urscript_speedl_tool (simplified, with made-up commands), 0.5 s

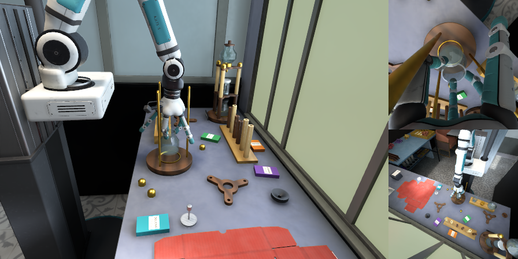R -82 392 779, -8 100 5, 23 -3 97, 46, tips 0 -30 146, 100 -33 140, 19 26 146, -19 26 146, -99 -32 140. Base. Camera 531, 2 43 90, 100 -4 0

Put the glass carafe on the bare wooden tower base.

speedl(in_tool([-0.001, -0.002, 0.037, 0.00, 0.00, 0.00]), a=5)
rq_move(204)
set_thumb([0.000, 0.000, 0.000])
set_index([0.000, 0.000, 0.000])
set_middle([0.000, 0.000, 0.000])
set_ring([0.000, 0.000, 0.000])
set_little([0.000, 0.000, 0.000])
set_base([0.000, 0.000, 0.000])
